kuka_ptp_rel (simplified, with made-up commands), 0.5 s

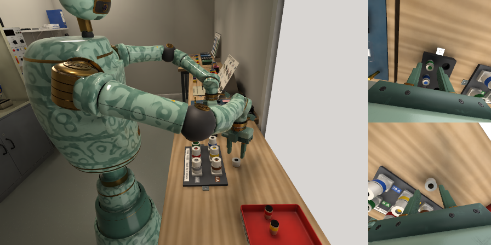R joints 75 23 -88 72 103 -95 -143, 532 -138 67, 1 0 -100, 66 -75 0, 46. L joints 93 26 -119 76 -103 72 -163, 526 179 70, 0 0 -100, -21 -98 0, 38. Torso joints 404. Base. Camera 234 -763 563, 13 88 -46, 98 -18 -6

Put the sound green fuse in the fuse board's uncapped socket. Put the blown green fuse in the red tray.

R: PTP_REL {A1 3.83, A2 -1.11, A3 -2.83, A4 16.22, A5 3.24, A6 -4.78, A7 19.28}
L: PTP_REL {A1 -2.64, A2 -0.96, A3 -0.03, A4 -2.19, A5 -0.37, A6 -1.98, A7 0.31}
L: GRIP(34.3)
